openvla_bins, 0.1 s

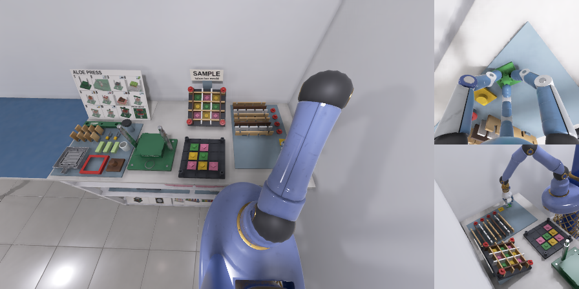R 398 45 813, 1 54 84, -97 19 -12, 22, tips 0 -19 146, 16 9 146, -17 10 147. Base. Head 1 57. Camera 735, 0 -54 -84

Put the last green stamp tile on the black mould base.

128 127 126 128 128 128 12 128 128 128 128 128 128 128 128 128 128 128 128 128 128
